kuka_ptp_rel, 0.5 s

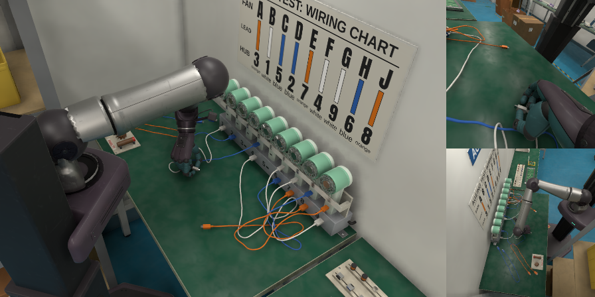R joints 47 83 47 86 113 -82 45, 414 -176 -1, 3 -32 -95, -98 20 -10, 6, tips 17 32 106, 18 62 108, 6 43 74, -10 40 66, -21 39 59. Torso joints 778. Base. Camera -459 -472 901, 73 17 -66, 24 -97 1

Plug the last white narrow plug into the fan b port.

GRIP(0.0)
SET_thumb({thumb_x 0.1, thumb_y 1.1, thumb_z 0.1})
SET_index({index_x 0.9, index_y -5.7, index_z -0.6})
